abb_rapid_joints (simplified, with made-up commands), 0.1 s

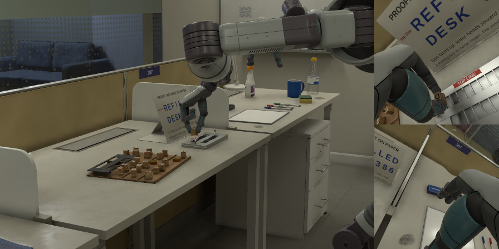R joints 77 55 -34 129 52 -97 51, 648 -248 288, 0 0 -100, 100 0 0, 119, tips 21 -14 152, 30 130 154, 6 130 155. L joints 113 45 -105 111 46 -80 86, 715 183 67, -12 14 -98, -97 -24 9, 4, tips 23 -41 153, 24 -74 155, 9 -56 79. Torso joints 419. Base. Camera -602 2032 555, 58 -79 -20, -81 -59 0
T_ROB_R: MoveAbsJ [77.4,55.3,-34.3,129.1,51.8,-97.4,50.8], v10, fine, tool0;
T_ROB_R: g_MoveTo 119.0;
T_ROB_R: Set_thumb [21.3,-13.6,151.9];
T_ROB_R: Set_index [30.0,129.6,153.6];
T_ROB_R: Set_middle [5.7,130.3,154.5];
T_ROB_L: MoveAbsJ [113.4,44.9,-104.9,111.3,45.7,-80.2,86.2], v10, fine, tool0;
T_ROB_L: g_MoveTo 3.7;
T_ROB_L: Set_thumb [22.6,-40.9,152.7];
T_ROB_L: Set_index [24.3,-73.8,154.6];
T_ROB_L: Set_middle [8.7,-56.1,78.7];
Set_torso [419.0];
Set_base [0.0,0.0,0.0];

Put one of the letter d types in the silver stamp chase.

T_ROB_R: Set_index [30.0,129.5,153.6];
T_ROB_L: MoveAbsJ [113.2,44.7,-105.1,110.9,45.6,-80.3,86.0], v20, fine, tool0;
T_ROB_L: g_MoveTo 0.0;
T_ROB_L: Set_thumb [24.6,-53.1,149.4];
T_ROB_L: Set_index [26.2,-60.9,150.5];
T_ROB_L: Set_middle [8.7,-56.2,78.8];
Set_base [0.0,0.1,0.0];
